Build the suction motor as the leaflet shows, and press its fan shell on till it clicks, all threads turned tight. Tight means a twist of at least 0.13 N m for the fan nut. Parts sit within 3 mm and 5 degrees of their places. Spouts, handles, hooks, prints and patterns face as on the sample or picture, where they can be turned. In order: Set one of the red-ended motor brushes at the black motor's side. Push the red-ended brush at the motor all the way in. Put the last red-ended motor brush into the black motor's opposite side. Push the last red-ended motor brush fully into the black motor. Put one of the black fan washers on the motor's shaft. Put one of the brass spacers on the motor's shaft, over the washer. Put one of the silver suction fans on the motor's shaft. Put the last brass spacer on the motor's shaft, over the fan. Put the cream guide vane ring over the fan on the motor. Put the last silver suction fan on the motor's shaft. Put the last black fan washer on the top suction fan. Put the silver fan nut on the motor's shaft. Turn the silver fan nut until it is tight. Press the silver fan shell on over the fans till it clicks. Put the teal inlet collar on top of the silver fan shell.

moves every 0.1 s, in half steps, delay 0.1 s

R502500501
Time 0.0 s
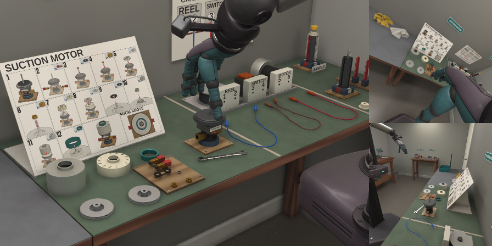C525 R505594483500600500457500590096t515488623i521606624m504606625r487607622l472604602e600515485

B504501503
B515502511
B530504522
R499500507 B545507532
B555509539
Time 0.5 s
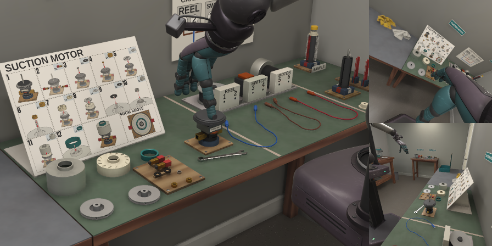C525 R502594483500600500454500589096t515488623i521606624m504606625r487607622l472604602e596515489

B560510543
B559510544
B554510541
B546508535
B534506526
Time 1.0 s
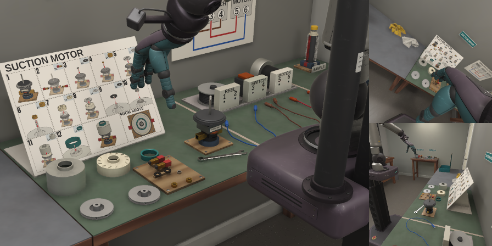C525 R481594493500600500441500580096t515488623i521606624m504606625r487607622l472604602e576515512

B520503515
hold
hold
hold
hold
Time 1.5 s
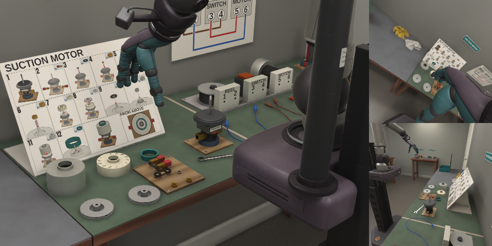C525 R477594494500600500438500578096t515488623i521606624m504606625r487607622l472604602e568515518

hold
hold
hold
hold
hold
Rr500499500
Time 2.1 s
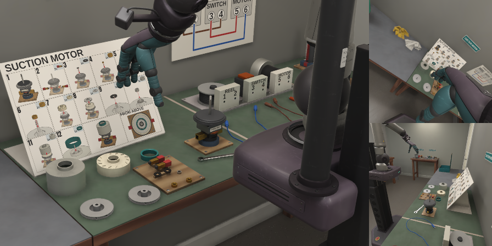C525 R476594494500600500438500578096t515488623i521606624m504606625r487607622l472604602e568515518

Ri501500500m501500500r500482501l500495503
Ri502500500r501452490l503467506
Ri502500500m502500500r502438461l507440489
Rr502456449l507443460
Rl502471455
Rr501498481
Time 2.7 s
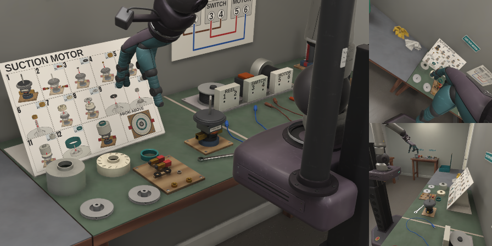C525 R476594494500600500438500578096t515488623i523606624m506606625r489542587l478544591e568515518

Rl501501489
R502500504r500500495l501500495
R502512517
R503526535499500502500t500504501i500494501m500495500
R505544562498500503500t500512501i500485501m500488500
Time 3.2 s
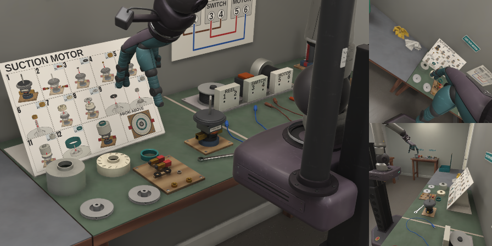C525 R476594494500600500438500578096t515488623i523606624m506606625r490540567l479539560e568515518

R506560583496500505500i501486501m500488500
R506572599495500506500t500513500i501489500m500488500
R507580607495500506500t500512500i500489500m500488500
R507584612495500506500t500513500i500489500m500488500
R508586613495500506500t500513500i500489500m500488500
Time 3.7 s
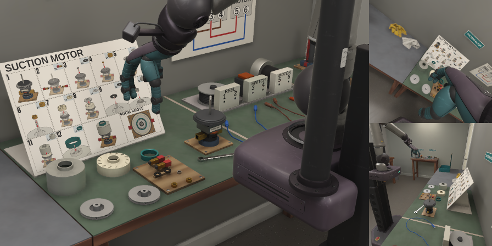C525 R477606510497600498438500578068t515505624i524587626m506589625r490540566l479539559e573515518

R508586613495500506500t500512500i500488500m500488500
R508586613495500506500t500510500i500488500m500488500
R507584615497500508500t500509500i500488500m500488500
R507584615497500508500t500509500i500494500m500495500
R508584613497500508500t500508500i500496500m500495500
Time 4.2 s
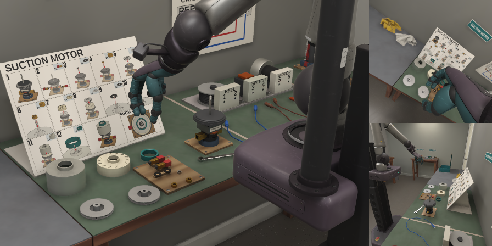C525 R477623532493600494437500578032t515522624i524568626m506570626r490540566l479539559e568515518

R509584611495500506500t500503500m500496500
R508580603495500506500i500498500m500498500
R509574596t500507498i499495498m500496498r500500499l500500499
R509570589496500505500t500502500i500500499m500499500r500500501l501500500e428522573
R508568590496500505500i500501500r500500501e441530601
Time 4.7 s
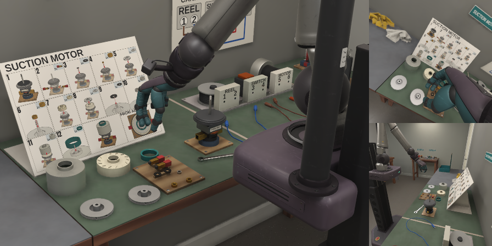C525 R477638552489599492437500578021t515528624i524563626m506565625r490540566l479539559e552517525

R508570593495500506500l500500501e456540631
R506574599495500506500e477554662
R505580603494500508500e501570684
R503582609495500509500e527588696
R505582613495500509500e552604693
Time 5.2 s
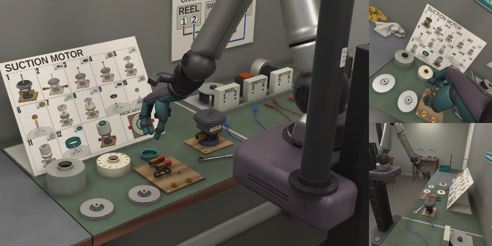C525 R479654572487598488437501578019t515530624i524563625m506564625r490540567l478539560e543525550

R505582613495500509500e569618681
R508582613497500508500e584628662
R508582610497500508500e588634640
R508580603497500508500e587634616
R505572578e572620589
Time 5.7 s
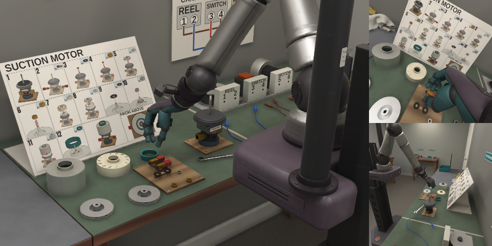C525 R479671594483597485437501578019t515530624i524563625m506564625r490540567l478539560e555547585

R505562549e553602565
R503542522e535570540
hold
hold
hold
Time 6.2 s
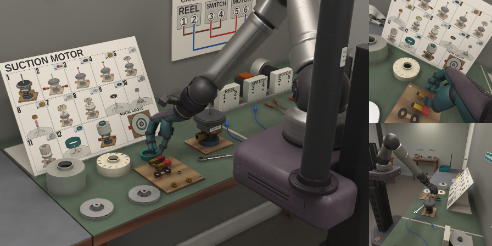C525 R480682604480597483437500578019t515530624i524563625m506564625r490540567l478539560e566565597

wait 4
R502498497
hold
hold
hold
R501512498500502500500e507522511
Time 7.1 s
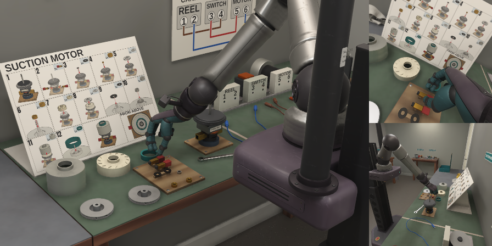C525 R480683604480597484437500578019t515530624i524563625m506564625r490540567l478539560e566566598

R500524497e514542518
R500532497
R498532499499502502500
R500528497
R501524498e510538513
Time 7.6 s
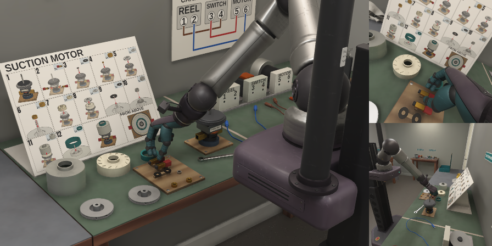C525 R479687604480597484438500578019t515530624i524563625m506564625r490540567l478539560e568572600

R501516498500500500500e508528509
hold
hold
R501500498t500505500i500495500m500495500
hold
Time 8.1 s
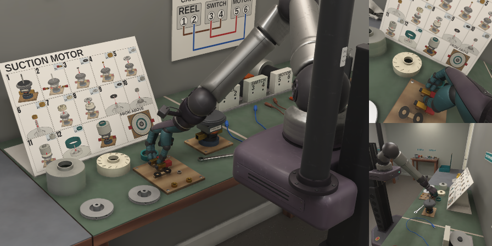C525 R479690604480597483438500579018t515530624i524563625m506564625r490540567l478539560e569577602

Rt500505500i500495500m500494500
Rt500505500i500495500m500494500
Rt500500499i500495500m500499500
Rt500504499i500498500m500498499r500500499
Rt501511496i499497498m500495497r500500498l501500498
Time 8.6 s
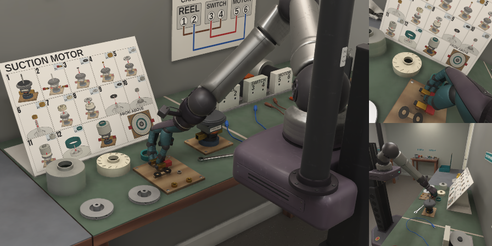C525 R479690604480597483438500578010t515533625i524557626m506558626r490540567l478539560e569577602

Rt502518494i498495497m500492496r500500497
Rt502519494i498493497m500491496r500500497l501500497
Rr500500497
Rt501517494i499492497r500500497l501500497
Rt501516494m499491495r500500497
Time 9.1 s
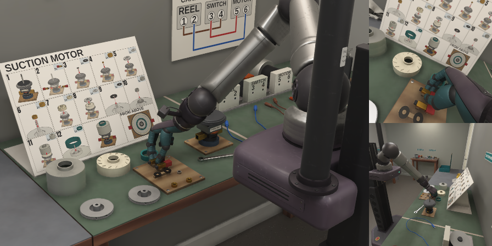C525 R479690604480597483438500578007t516536624i523557625m507558626r490540563l479539557e569577602

Rr500500497l500500498
Rr500500497l500500498
hold
R501496498m499491496r500501498l500501498
R501476498
R501452498
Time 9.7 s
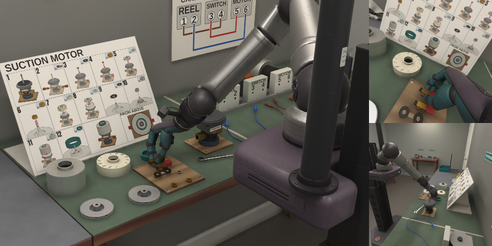C525 R479690604480597483438500578007t516536624i524557625m507558625r490540558l479540553e569577602

R504416501r500501499l500501499
R509390505e498380445
R519372515500498500500e501358424
R532368525r499501499l500501499e503352408
R549374541e509362401
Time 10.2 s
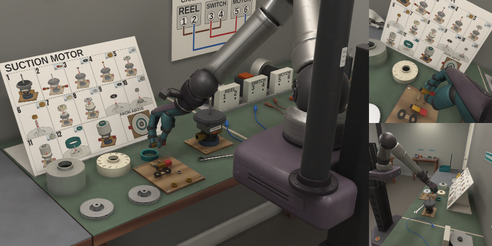C525 R480677605480597484438500578007t516536624i524557625m507558625r490541557l478541552e570560595

R564386555502498501500e510378399
R580406570
R591424579
R600444586499498502500
R605458593
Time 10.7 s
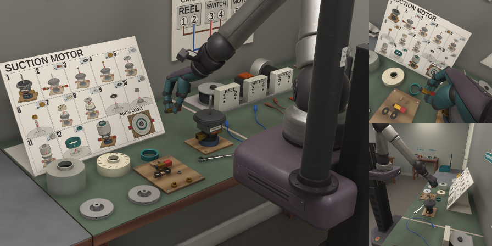C525 R492654616480597484437499578007t516536624i524557625m507558625r490542556l478542551e573538577

R608470595e531492486
R610478596500498500500e532504497
R611484595e537514508
R611492595e532522517
R610508593e523530528
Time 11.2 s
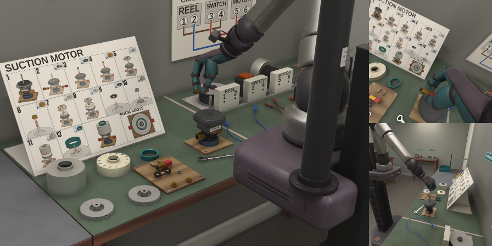C525 R511648633479596483436499577007t516536624i524557625m507558625r490542556l478542551e579535573

R605528590500498500500e522542543
R592558580502498501500
R576586565
R551614542
R530630523e541600565
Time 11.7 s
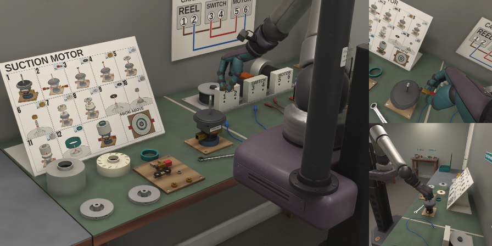C525 R532654652479596483435499576007t516536624i524557625m507558625r490542556l478542551e584544582

R514636508e540606559
R504632501e538606552
R500610497500498500500
R500584497
R500550497
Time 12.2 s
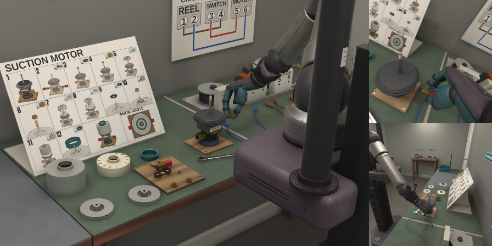C525 R536680655479596483435499576007t516536624i524557625m507558625r490542556l478542551e591564593

R500524497
hold
hold
hold
hold
hold
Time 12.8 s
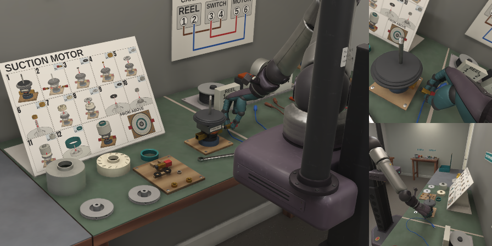C525 R536686655479596483434499575007t516536624i524557625m507558625r490542556l478542551e592569595

hold
R498498496
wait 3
R494498495502500501500
R489498491
R484498488
R484498485502502501500
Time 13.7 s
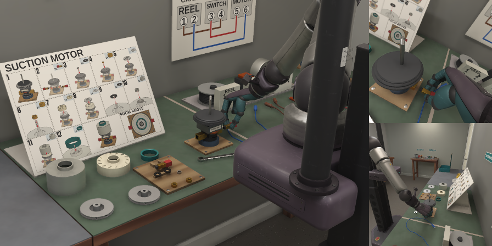C525 R535686655479596483434499575007t516536624i524557625m507558625r490542556l478542551e593569595

R485498486
R487498487
R487498487
R487498487
R485498486
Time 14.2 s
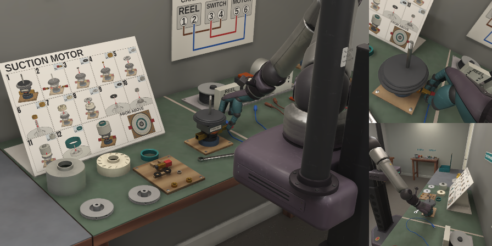C525 R533686653478596484435498576007t515536624i524557625m507558625r490542556l478542551e593569595

R485498486
R487498487
hold
hold
hold
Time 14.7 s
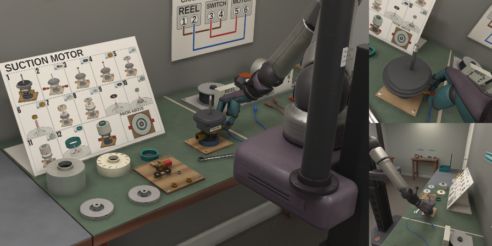C525 R531686651478596484435498576007t515536624i524557625m507558625r490542556l478542551e593569595

R500498497500500500500
hold
hold
hold
R500498497
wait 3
Rt502512496i499495498m499493497r500501500
Rt501503499i500499499m500498499
Rt500499500i500501500m500501500r500499500
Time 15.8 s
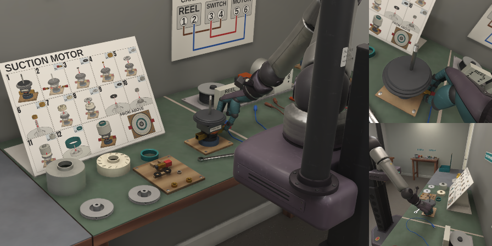C525 R531686651478596484435498576007t515535624i524557625m507558625r490542556l478542551e593569595

Rt500497500i500503500m500504500r500499500
Rt500495500i500506500m500506500
Rt500493500i500508500m500507500r500498503l500499501
Rt500495500i500507500m500504500r500499506l501498505
Rt500498500i500503500r500499505l501497505
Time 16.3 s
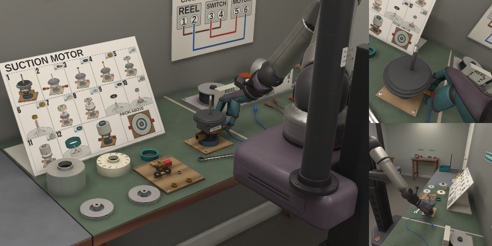C525 R531686651478596484435498576019t515530624i524563625m507564625r490541557l478542551e593569595

Rr500500503l501498505
Rr500500502l500499504
Rr500500502l500500503
Rr500500502
R503498500r500500502
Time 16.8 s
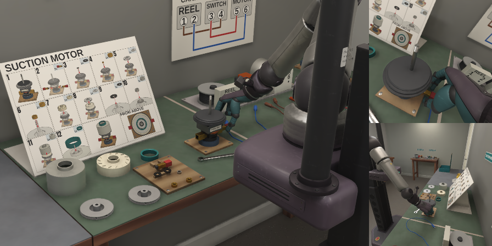C525 R531686651478596484435498576023t515528624i524566625m507566625r490540563l478539559e593569595

R512498507r500500502
R523498516499500502500l501500501
R534498524496500502500
R542500528496502502500
R546500523496504502500
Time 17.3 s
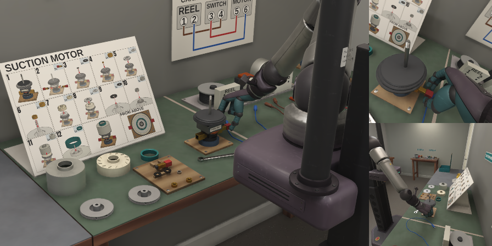C525 R534686654477596483435498576023t515528624i524566625m507566625r490540566l479539560e593569595

R544502512496504502500
R538502494e519502495
R529502482496502502500e525500491
R518502481
hold
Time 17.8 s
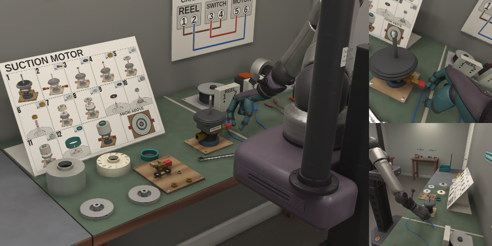C525 R542687655476595481437500578023t515528624i524566625m507566625r490540566l479539560e594570595

hold
R501498496
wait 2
R495498493501502498500
R489500489
R484500485
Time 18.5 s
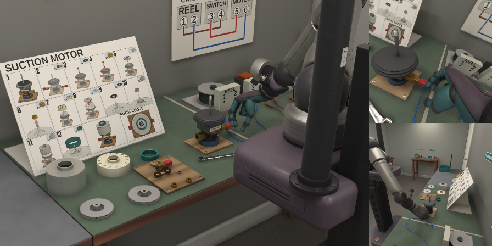C525 R543687654476595480437500578023t515528624i524566625m507566625r490540566l479539560e596569594

R482498481i500500501
R479498481
R478498480
R478498480i501501500
R478498480
